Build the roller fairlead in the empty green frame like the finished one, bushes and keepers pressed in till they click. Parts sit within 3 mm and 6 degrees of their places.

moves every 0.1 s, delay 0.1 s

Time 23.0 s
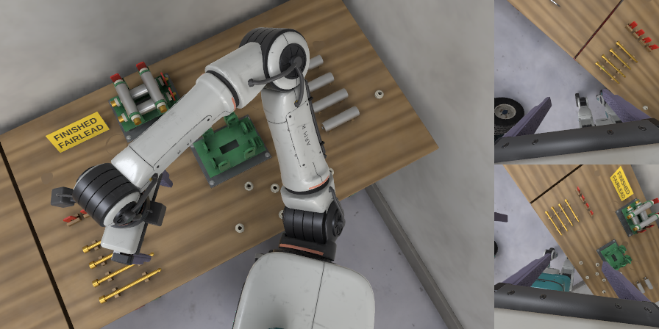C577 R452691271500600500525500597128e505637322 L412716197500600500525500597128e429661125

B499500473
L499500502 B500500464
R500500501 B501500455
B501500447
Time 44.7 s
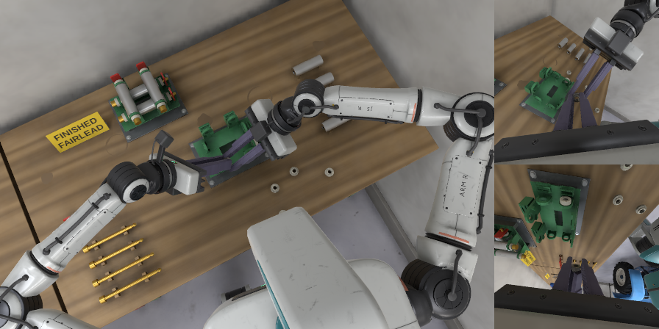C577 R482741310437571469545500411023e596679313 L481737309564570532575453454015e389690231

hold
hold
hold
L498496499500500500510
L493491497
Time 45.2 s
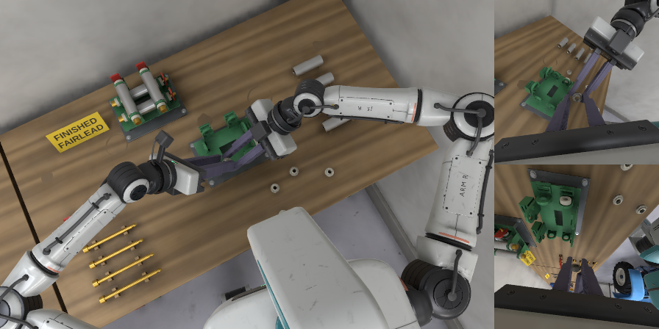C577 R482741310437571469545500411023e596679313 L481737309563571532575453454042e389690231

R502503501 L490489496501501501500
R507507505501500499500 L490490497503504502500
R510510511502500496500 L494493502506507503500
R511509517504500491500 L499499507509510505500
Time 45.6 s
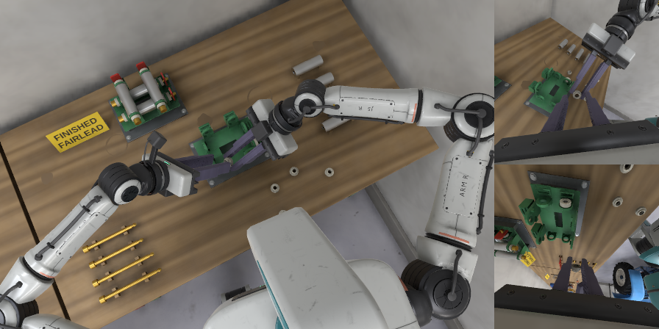C577 R484743311438572469545501411023e597679313 L477733308563571532574456450043e388689228

R511507522506500487500 L503504510511512506500
R512506526508500485500 L504505512511513506500
R513506528509500483500 L504504512511513505500
R514506529509500483500 L504504512512512505500
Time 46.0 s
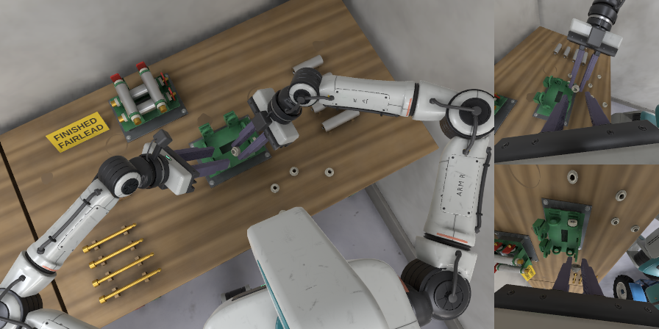C577 R489746321453585476545500411023e589672314 L478734313563571531566471431043e390691233

R513507529509500483500 L504504511512512506500e504500510
R513509529509500483500e470485498 L504504512512513506500
R514512529509500483500e468487498 L505503511511512506500
R514513529509500483500 L505503510509510505500
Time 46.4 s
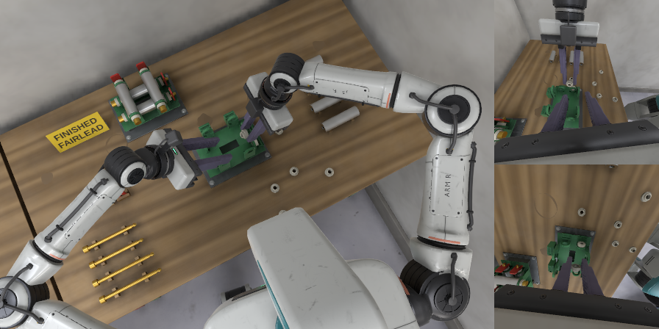C577 R495750334477597488545500411023e576666313 L480736318563571532553490416043e392692237

R512516526508500485500 L507502509507507503500
R509518521507500488500 L510500509504504502500
R505522514505500491500 L510499506
R500527506
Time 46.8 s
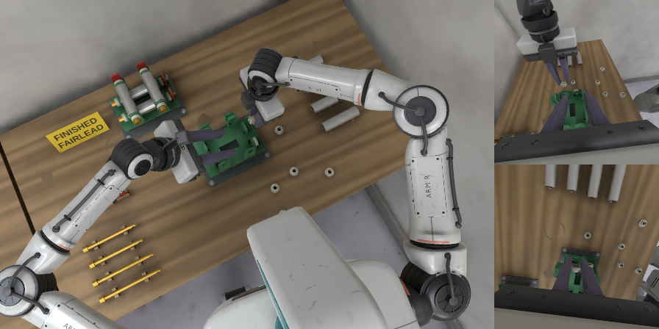C577 R500756343496600498545500411023e567667313 L483736321563571532545500411043e394693241

R496525500501500499500
R494516497
R494506496 L500500500
hold
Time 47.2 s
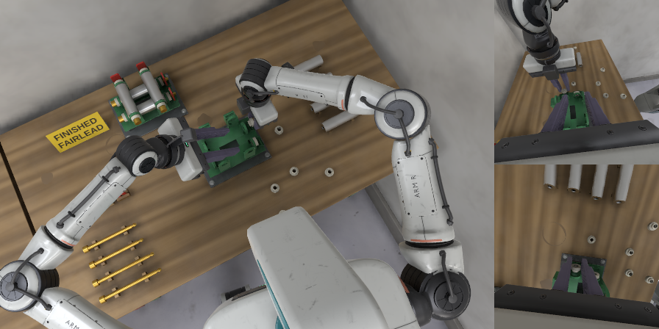C577 R499766344500600500545500411023e562672314 L484736322563571532545500411043e394692242

hold
R500500500
hold
L497498499
L493494497
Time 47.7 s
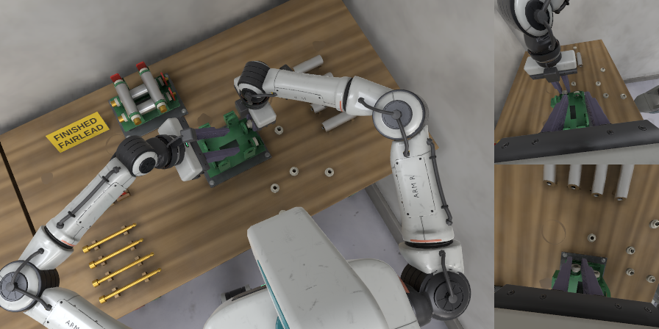C577 R498766344500600500545500411023e562672314 L484736322563571532545500411043e394692242

R499500500 L485492494
R497501499 L475493490
R494502497 L472496489
R493501497 L478498492
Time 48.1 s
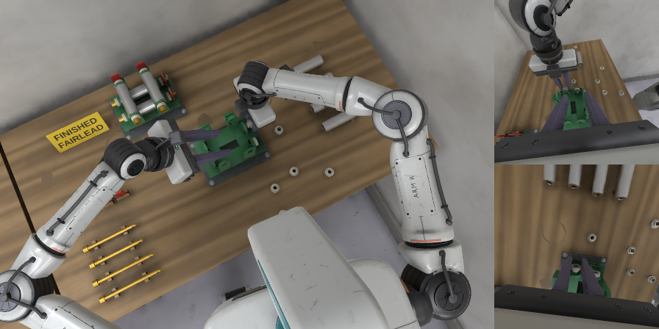C577 R497767343500600500545500411023e561673313 L476733319563571532545500411043e390692234

R492500497 L488499495
R492500496500500501500
R489500494499500503500 L499501500
R486500493 L499501500
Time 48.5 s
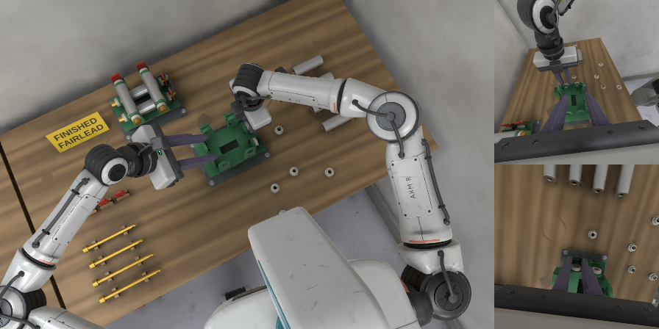C577 R496767343500600500545500411023e559673313 L472732317563571532545500411043e389693232

R485500492
R484500492499499504500 L498500499
R486500493
R491500495499499503500
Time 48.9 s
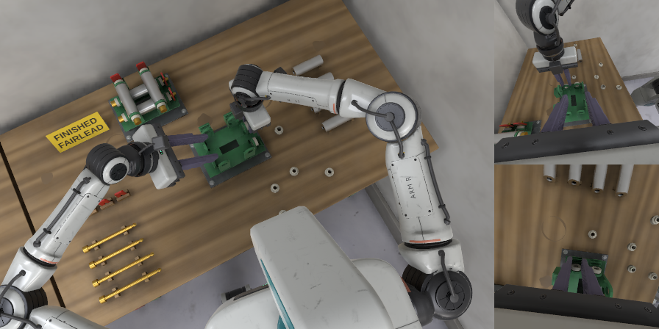C577 R495767343501600501545500411023e559673313 L472733317563571532545500411043e389693232

R495500498499500502500
R499500500499500501500
R502500501500500501500 L500500500
hold
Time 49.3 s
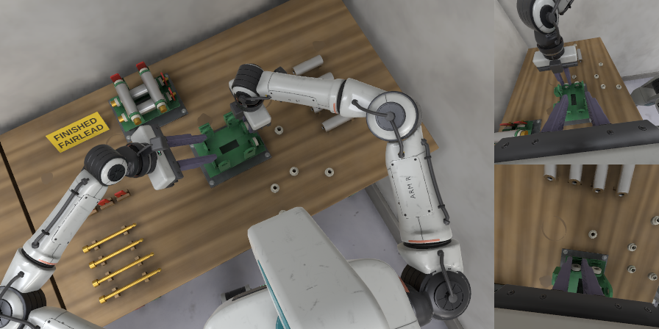C577 R495767343501600500546500411023e559673313 L471733317563571532545500411043e389693231

hold
hold
hold
L501500501
hold
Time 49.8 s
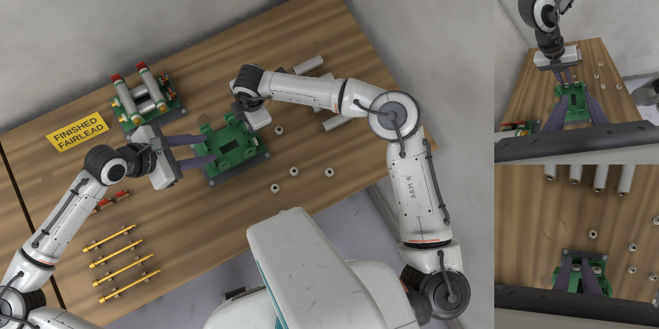C577 R495767343500600500545500411023e560673313 L471733317563571532545500411043e389693232

hold
hold
R502500501500500500513
hold
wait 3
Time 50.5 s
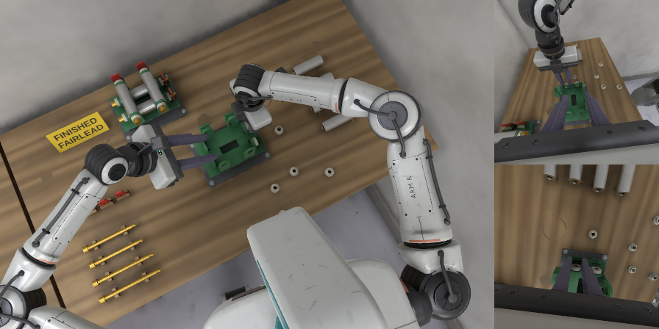C577 R496767343500600500545500411035e560673313 L471733317563571532545500411043e389693232

hold
L503501501
L508503503
R501497501 L517506505
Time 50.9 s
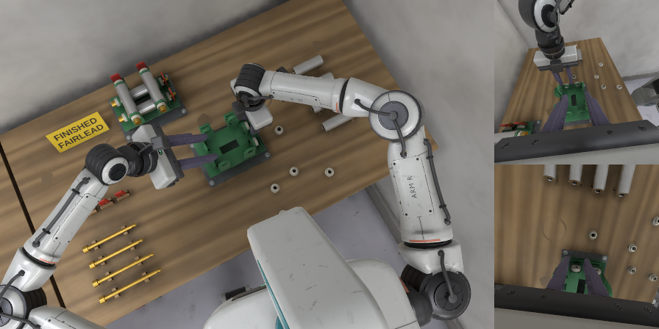C577 R496767343500600500545500411036e560673313 L472733317563571532545500411043e390693233

R502490501 L526509509
R506484501e505488498 L527508510e510499520
R512482502 L520504509
R520490501 L511500506
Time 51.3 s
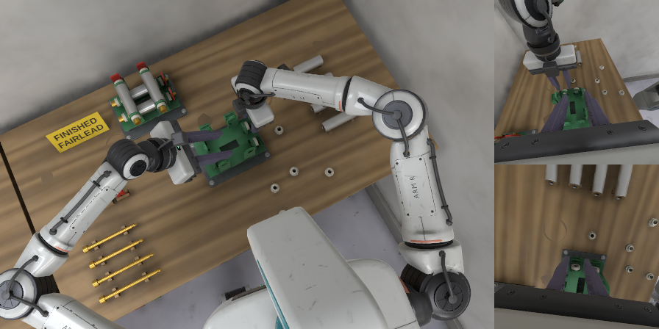C577 R498762343500600500545500411036e563669313 L482736321563571531545500411043e394693241

R530505499 L505499502
R536517499
R535523498 L500500500
R526523498e522513504
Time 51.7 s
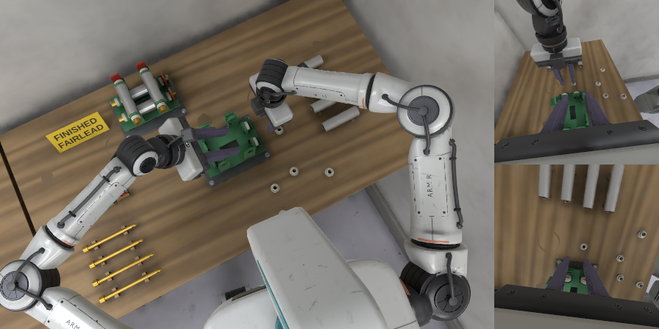C577 R511765343499600501545501411036e576669314 L484736322563571532545500411043e395693242

R513520499e512516504
R504513500
hold
R500501500
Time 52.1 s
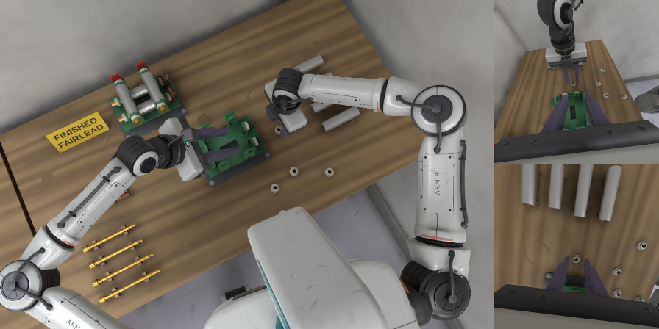C577 R516772343500600500545500411036e579673315 L484736322563571532545500411043e395693242

hold
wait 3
L499500500
hold
hold
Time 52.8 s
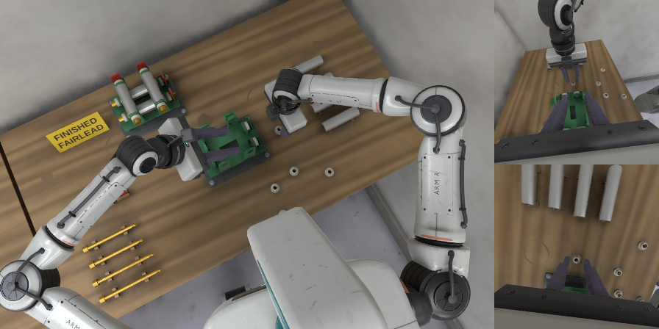C577 R516772343500600500545500411036e579673315 L484736322563571532545500411043e394693242

hold
R499506500
R498511500
R499513500
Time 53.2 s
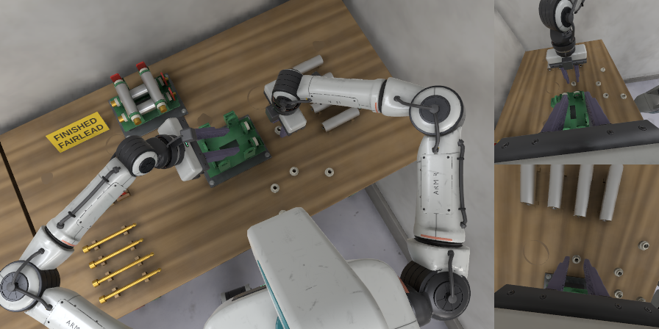C577 R516775343500600500545500411036e578674315 L484736322563571532545500411043e394693242

R500511500
R500507500
hold
hold
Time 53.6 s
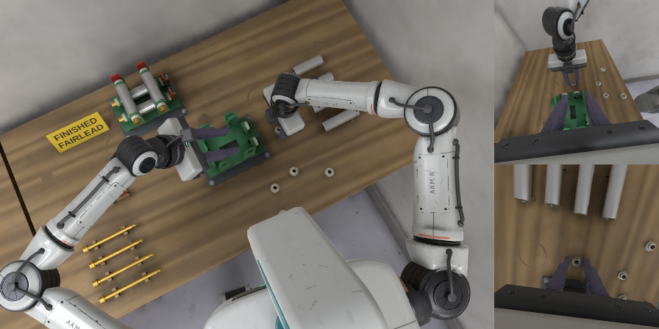C577 R516778343500600500545500411036e577676316 L484736322563571532545500411043e394693242

R500500499500500500464
hold
hold
hold
hold
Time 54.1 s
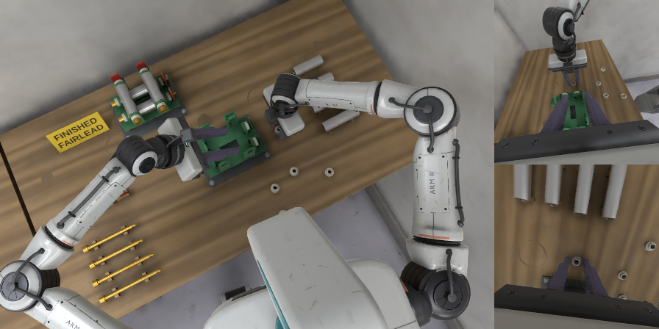C577 R516778342500600500545500411015e577676316 L484736322563571532545500411043e394693242

hold
R500498500
R500492500
R499484499499500501500
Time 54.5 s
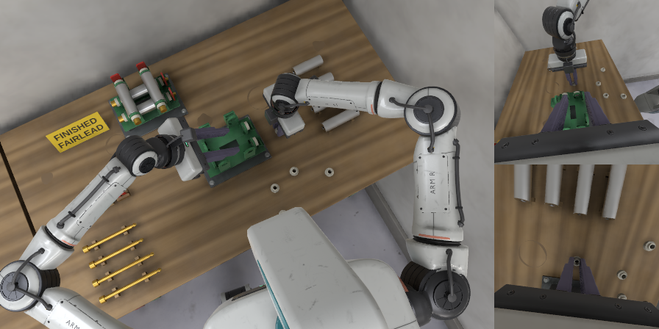C577 R516776342500600500545500411015e578675315 L484736322563571532545500411043e394693242

R494475496497500504500
R489469493495500508500
R484469489493500513500
R482471486492500516500
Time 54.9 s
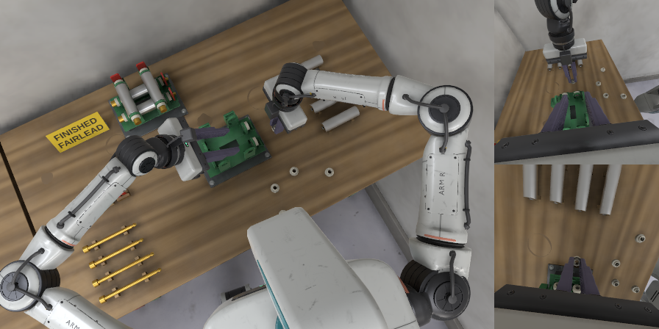C577 R511764340488599494545500411015e584672314 L484736322563571532545500411043e394693242

R480471486491500517500
R480471486491500517500
R480471485491500517500e517505498
R480471485491500517500
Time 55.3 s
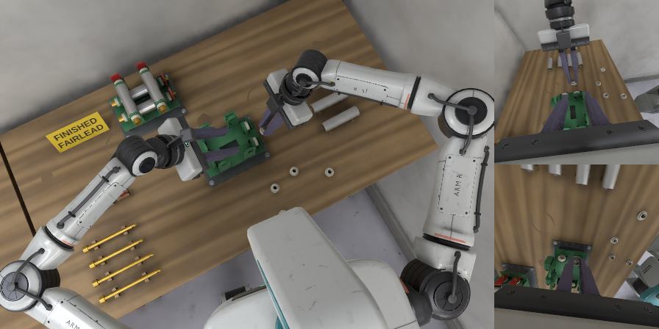C577 R503751333463591482545500411015e593674313 L484736322563571532545500411043e394693242

R480470486491500517500
R481471486491500517500
R482474488492500515500
R484479489494500513500
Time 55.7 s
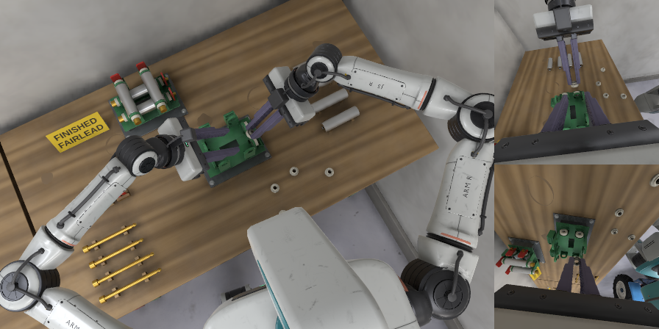C577 R494739328443577471545500411015e599679312 L484736322563571532545500411043e394693242

R487491491496500508500
R489502493498500504500
R493504496
hold
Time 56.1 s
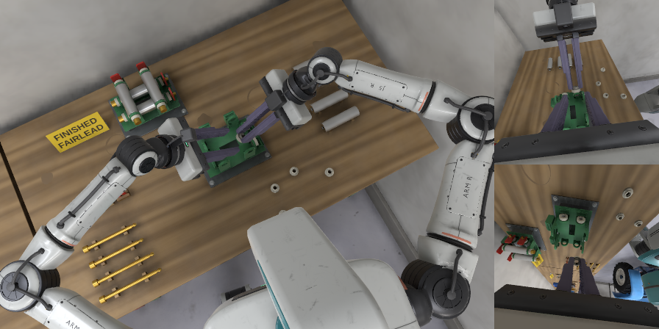C577 R490737325437571468545501411015e599682313 L484736322563571532545500411043e394693242

hold
hold
L504504502
L508509504
L510511504
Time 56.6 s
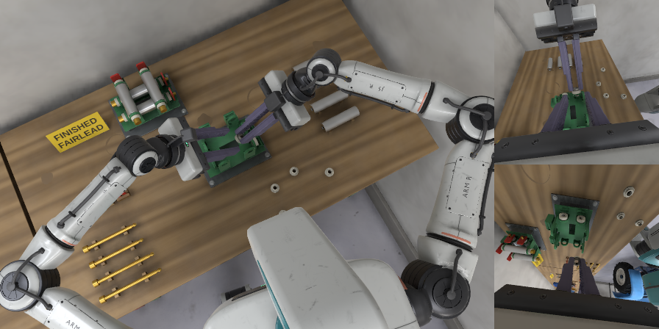C577 R490737325437571469545501411015e599682313 L485737322563571532545500411043e395694243

L509510504
L505506503
L502502501
hold
